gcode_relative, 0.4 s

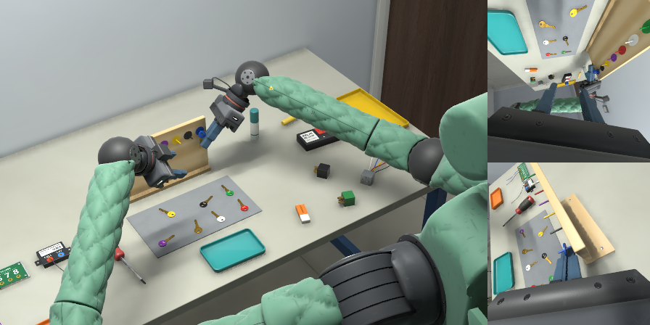R 940 245 908, -9 68 -73, 98 -5 -17, 1. L 746 375 1020, 43 -66 -61, 89 18 43, 44. Camera -673 714 2188, 73 -26 -63, -35 -94 -2

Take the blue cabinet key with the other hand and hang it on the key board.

T1 G91 G1 X0.3 Y0.3 Z0.2 A0.0 B0.0 C0.0 S10.8
T2 G91 G1 X0.0 Y0.1 Z0.0
